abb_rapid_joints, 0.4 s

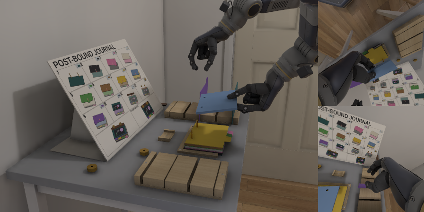R joints 42 87 -94 85 59 -54 77, 629 -161 190, 9 33 -94, 96 -29 -1, 25, tips 15 27 124, 24 67 125, 6 67 125, -10 40 66, -22 39 60. L joints -3 99 -128 100 46 -68 -50, 508 6 138, 98 8 -17, 16 9 98, 1, tips 15 -37 124, 24 -53 126, 6 -54 125, -10 -43 56, -22 -42 51. Torso joints 598. Base. Camera 445 814 414, 30 -89 -34, -95 -31 -3
T_ROB_R: MoveAbsJ [42.4,87.3,-94.4,85.1,59.3,-53.5,77.5], vmax, fine, tool0;
T_ROB_R: g_MoveTo 25.4;
T_ROB_R: Set_thumb [14.6,26.8,123.9];
T_ROB_R: Set_index [24.0,66.9,125.5];
T_ROB_R: Set_middle [6.4,67.5,125.3];
T_ROB_R: Set_ring [-9.9,40.1,65.8];
T_ROB_R: Set_little [-21.6,39.1,59.8];
T_ROB_L: MoveAbsJ [-2.6,98.9,-128.1,100.0,46.2,-68.4,-49.5], vmax, fine, tool0;
T_ROB_L: g_MoveTo 1.2;
T_ROB_L: Set_thumb [15.0,-37.4,124.0];
T_ROB_L: Set_index [23.7,-52.9,125.6];
T_ROB_L: Set_middle [6.4,-54.2,125.4];
T_ROB_L: Set_ring [-10.2,-42.5,55.7];
T_ROB_L: Set_little [-22.0,-42.0,50.9];
Set_torso [597.6];
Set_base [0.0,0.0,0.0];

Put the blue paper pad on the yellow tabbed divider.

T_ROB_R: MoveAbsJ [42.4,87.3,-94.4,85.2,59.2,-53.5,77.5], vmax, fine, tool0;
T_ROB_R: g_MoveTo 25.2;
T_ROB_R: Set_thumb [14.8,26.6,124.0];
T_ROB_R: Set_index [24.0,66.8,125.5];
T_ROB_R: Set_middle [6.3,67.5,125.3];
T_ROB_R: Set_ring [-9.9,40.0,65.7];
T_ROB_R: Set_little [-21.2,39.2,59.2];
T_ROB_L: MoveAbsJ [-2.7,88.4,-129.1,95.1,37.8,-69.2,-55.1], vmax, fine, tool0;
T_ROB_L: g_MoveTo 0.0;
T_ROB_L: Set_thumb [17.7,-51.5,118.9];
T_ROB_L: Set_index [21.7,-44.6,122.1];
T_ROB_L: Set_middle [5.8,-48.0,122.4];
T_ROB_L: Set_ring [-10.6,-42.1,56.2];
T_ROB_L: Set_little [-21.6,-42.0,50.9];
Set_base [0.0,-0.1,0.0];
